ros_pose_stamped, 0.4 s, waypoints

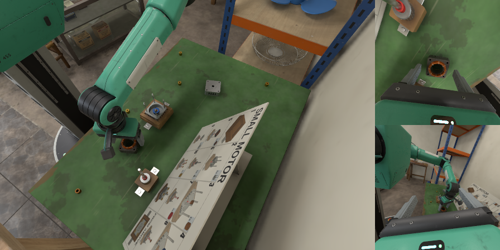R 323 -309 329, 14 99 -7, 90 -10 42, 110. L 485 -52 45, -3 5 -100, -89 -45 0, 83. Base. Camera 795 -177 617, -27 42 -87, 84 54 0
right_pose: {position: {x: 0.3232, y: -0.3095, z: 0.3291}, orientation: {x: -0.437, y: -0.586, z: -0.600, w: 0.325}}
right_gripper: {position: 0.1100}
left_pose: {position: {x: 0.4852, y: -0.0523, z: 0.0454}, orientation: {x: -0.852, y: 0.522, z: 0.026, w: 0.016}}
left_gripper: {position: 0.0833}
base: {forward: 0.0000, left: 0.0000, turn_left: 0.000}

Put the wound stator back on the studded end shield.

left_pose: {position: {x: 0.4858, y: -0.0544, z: 0.0415}, orientation: {x: -0.821, y: 0.503, z: 0.230, w: 0.140}}
base: {forward: -0.0002, left: 0.0000, turn_left: 0.000}
